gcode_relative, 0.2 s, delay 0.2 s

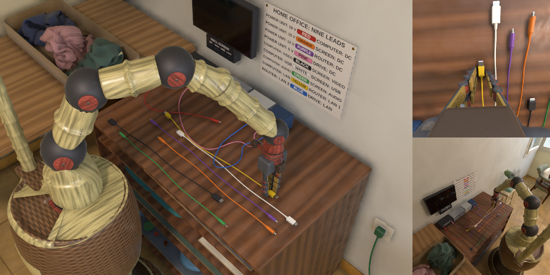R 563 -331 720, 0 0 -100, -100 1 0, 24. Base. Camera -301 -990 2063, 46 53 -71, 73 -68 -2

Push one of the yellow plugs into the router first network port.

G91 G1 X0.3 Y-0.2 Z-0.3 A0.0 B0.0 C0.0 S10.3
